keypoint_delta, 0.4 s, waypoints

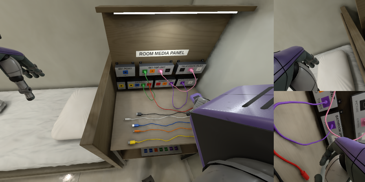R 424 522 378, 62 78 9, -8 -6 100, 12, tips 18 28 106, 18 66 108, 6 44 74, -10 40 66. L -320 189 216, 0 100 0, 45 0 -89, 96, tips 15 12 123, 21 -106 124, 4 -106 125, -13 -107 122. Base. Head -27 46. Camera 1376, 0 72 70, 100 0 0

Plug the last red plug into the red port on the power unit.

R496546489515488506509488514t500500500i500500500m500500500r500500500 L499499501501500500501500500 B500500500
